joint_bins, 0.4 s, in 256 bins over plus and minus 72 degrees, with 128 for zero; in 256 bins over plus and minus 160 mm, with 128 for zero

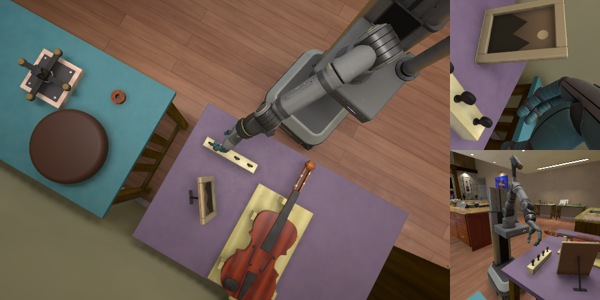R joints 3 28 -13 94 -20 12 -8, 601 -168 140, 8 -48 -88, 99 9 5, 33, tips 13 16 104, 18 62 105, 3 62 105. Torso joints 426. Base. Camera 679 -84 1108, -6 -5 -100, -67 74 0

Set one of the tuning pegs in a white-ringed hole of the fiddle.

108 148 102 124 122 112 133 106 128 128 128 128 128 128 128 128 128 128 128 128 128
